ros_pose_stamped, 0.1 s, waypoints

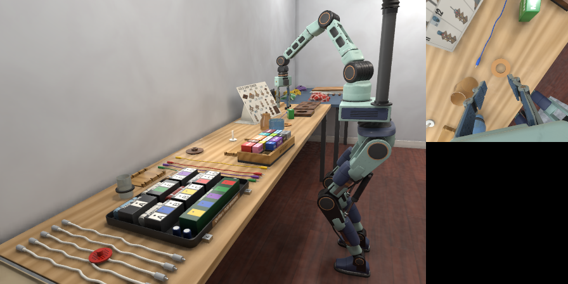R 474 -231 911, 0 1 -100, -75 -66 0, 58. Base. Camera -2 1692 1235, 45 -85 -28, -89 -45 -7
pose: {position: {x: 0.4736, y: -0.2314, z: 0.9109}, orientation: {x: -0.910, y: 0.414, z: 0.004, w: 0.003}}
gripper: {position: 0.0583}
base: {forward: 0.0000, left: 0.0000, turn_left: 0.000}

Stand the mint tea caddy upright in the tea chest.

pose: {position: {x: 0.4764, y: -0.3244, z: 0.9112}, orientation: {x: -0.902, y: 0.431, z: -0.002, w: 0.000}}
base: {forward: -0.0004, left: 0.0000, turn_left: 0.000}
